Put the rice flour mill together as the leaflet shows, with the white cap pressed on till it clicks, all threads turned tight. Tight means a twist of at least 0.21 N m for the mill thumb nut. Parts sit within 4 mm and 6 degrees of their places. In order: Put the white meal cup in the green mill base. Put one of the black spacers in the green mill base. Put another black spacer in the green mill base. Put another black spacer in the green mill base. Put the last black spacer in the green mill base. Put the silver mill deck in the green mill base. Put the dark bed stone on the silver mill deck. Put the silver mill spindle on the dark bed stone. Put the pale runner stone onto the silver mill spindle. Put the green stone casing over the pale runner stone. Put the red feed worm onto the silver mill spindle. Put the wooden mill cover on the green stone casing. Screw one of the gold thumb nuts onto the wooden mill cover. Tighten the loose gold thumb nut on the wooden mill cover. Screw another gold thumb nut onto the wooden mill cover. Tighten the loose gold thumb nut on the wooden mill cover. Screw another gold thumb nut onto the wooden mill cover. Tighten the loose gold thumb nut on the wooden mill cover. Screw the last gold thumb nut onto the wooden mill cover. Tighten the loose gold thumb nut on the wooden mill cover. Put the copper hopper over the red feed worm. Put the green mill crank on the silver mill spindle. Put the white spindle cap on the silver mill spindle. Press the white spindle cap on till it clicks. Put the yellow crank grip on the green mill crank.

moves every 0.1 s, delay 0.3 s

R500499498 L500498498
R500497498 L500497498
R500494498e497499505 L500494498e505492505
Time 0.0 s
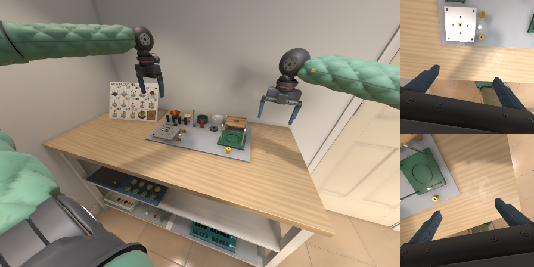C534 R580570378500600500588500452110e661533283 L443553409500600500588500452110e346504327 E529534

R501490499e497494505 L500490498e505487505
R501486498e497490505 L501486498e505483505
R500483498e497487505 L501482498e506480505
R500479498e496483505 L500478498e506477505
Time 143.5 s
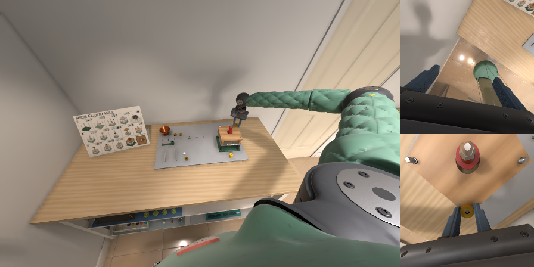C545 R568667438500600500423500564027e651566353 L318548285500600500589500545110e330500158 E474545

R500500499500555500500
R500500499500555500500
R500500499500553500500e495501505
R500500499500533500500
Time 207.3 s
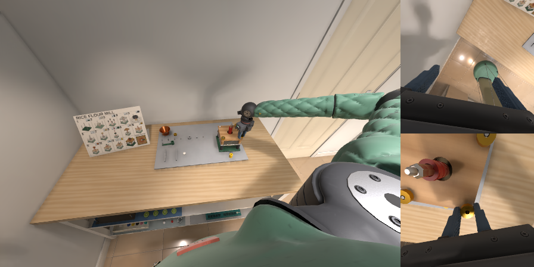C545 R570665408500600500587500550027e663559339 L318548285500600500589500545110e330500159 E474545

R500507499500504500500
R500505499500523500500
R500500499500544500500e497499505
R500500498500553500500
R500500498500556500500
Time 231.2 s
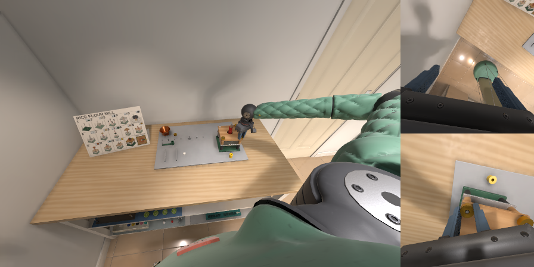C545 R570668408500600500409500459026e663560339 L318548285500600500589500545110e330500159 E474545

hold
hold
R500499499500501500513
hold
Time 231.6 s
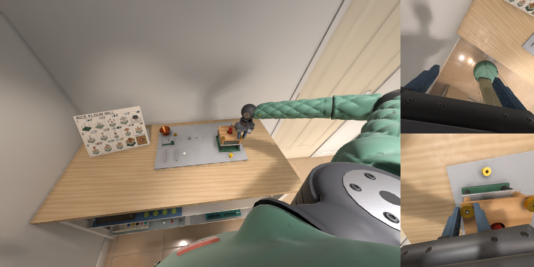C545 R570668408500600500402500481027e663560339 L318548285500600500589500545110e330500159 E474545

hold
hold
hold
hold
R500491498
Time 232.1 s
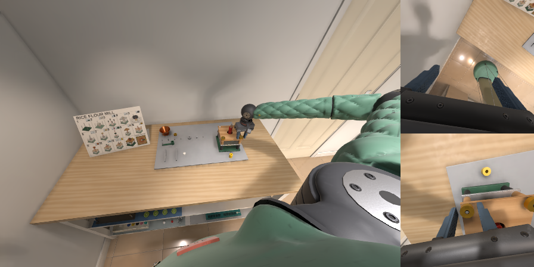C545 R570668408500600500402500482040e663560339 L318548285500600500589500545110e330500159 E474545

R500478499
R497465500501499500500
R490457502501497500500
R479458505500493500500
R466465509499490500500e482496526
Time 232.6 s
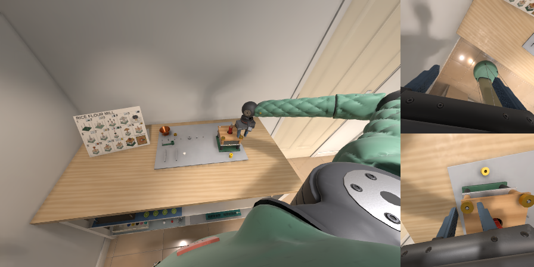C545 R569660408500600500402500481040e665559337 L318548285500600500589500545110e330500158 E474545

R457478512500488500503e472497536
R453488515500486500500e468499539
R452496514500485500500e463501541
R452501514500486500500e461502540
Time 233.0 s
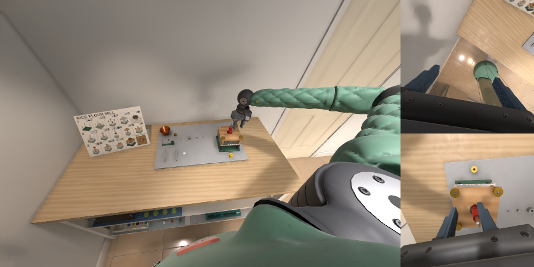C545 R556646412500600500405500468040e658557345 L318548286500600500589500545110e330500160 E474545

R452505513500486500500e459503539
R453508513500486500500e456504538
R453510513501486501500
R454512513501486501500
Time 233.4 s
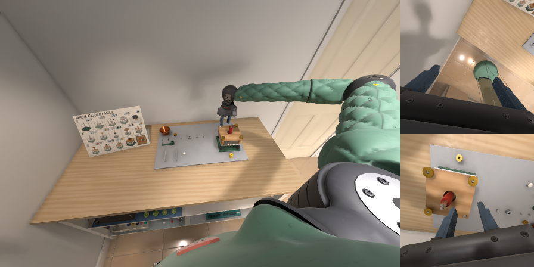C545 R535646418500600500415500448043e643557361 L318548285500600500589500545110e331500158 E474545

R454514514500486500500
R453515514500486500500
R455516514501487500500
R455517513501487501500e448510525
